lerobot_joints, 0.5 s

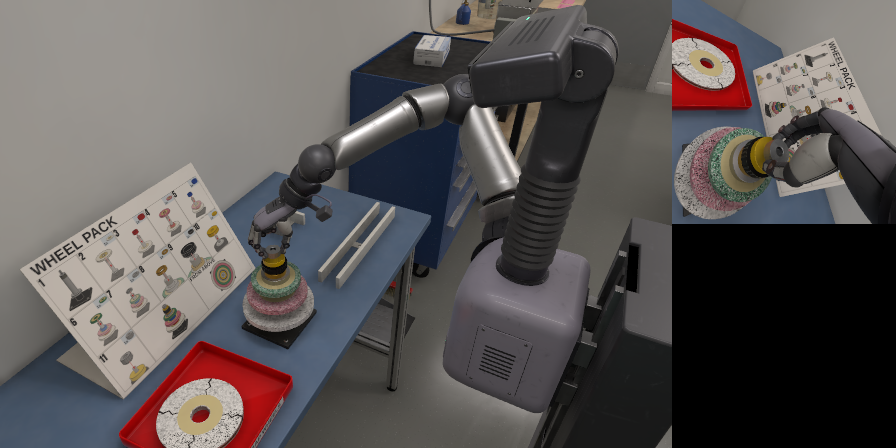R joints 140 36 44 110 -68 -35 20, 499 -39 201, -1 -1 -100, 78 63 -1, 22, tips 12 22 104, 20 56 105, 5 57 105, -8 34 49. Torso joints 724. Base. Camera 38 558 806, 38 -71 -59, -88 -47 0
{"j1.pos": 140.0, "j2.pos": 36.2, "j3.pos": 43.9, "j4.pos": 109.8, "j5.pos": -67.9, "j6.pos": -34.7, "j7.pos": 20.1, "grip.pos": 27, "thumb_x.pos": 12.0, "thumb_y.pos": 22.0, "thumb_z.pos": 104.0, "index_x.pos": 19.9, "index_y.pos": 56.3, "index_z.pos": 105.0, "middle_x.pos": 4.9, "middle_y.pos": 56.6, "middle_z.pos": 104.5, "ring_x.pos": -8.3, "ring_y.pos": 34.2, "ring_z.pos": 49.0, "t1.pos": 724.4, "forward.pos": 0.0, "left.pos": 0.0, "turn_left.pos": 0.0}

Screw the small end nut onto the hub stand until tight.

{"j1.pos": 155.2, "j2.pos": 1.0, "j3.pos": 29.5, "j4.pos": 108.3, "j5.pos": -64.6, "j6.pos": -45.4, "j7.pos": 98.1, "grip.pos": 9, "thumb_x.pos": 15.6, "thumb_y.pos": 44.1, "thumb_z.pos": 96.0, "index_x.pos": 18.1, "index_y.pos": 44.3, "index_z.pos": 101.7, "middle_x.pos": 4.7, "middle_y.pos": 46.0, "middle_z.pos": 100.4, "ring_x.pos": -8.3, "ring_y.pos": 35.6, "ring_z.pos": 46.9, "t1.pos": 724.5, "forward.pos": 0.0, "left.pos": 0.0, "turn_left.pos": 0.0}
